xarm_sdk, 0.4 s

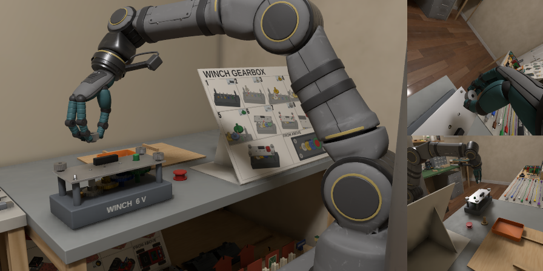R 451 228 160, 0 0 -100, -16 99 0, 15, tips 12 26 104, 20 53 105, 5 54 105. Base. Camera -160 508 290, 73 -65 -20, -67 -75 -1
arm.set_servo_cartesian([451.4, 227.6, 159.8, -179.8, 0.0, -170.5])
arm.set_gripper_position(160)
arm.move_thumb(12.3, 25.7, 104.0)
arm.move_index(20.1, 52.8, 105.5)
arm.move_middle(5.2, 54.1, 104.7)
base.move(0.0, 0.0, 0.0)

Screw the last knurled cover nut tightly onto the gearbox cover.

arm.set_servo_cartesian([446.9, 267.5, 114.5, -179.8, -0.1, -157.5])
arm.set_gripper_position(8)
arm.move_thumb(13.8, 38.1, 100.2)
arm.move_index(18.9, 45.8, 103.4)
arm.move_middle(5.1, 49.0, 102.7)
base.move(-0.1, 0.0, 0.0)
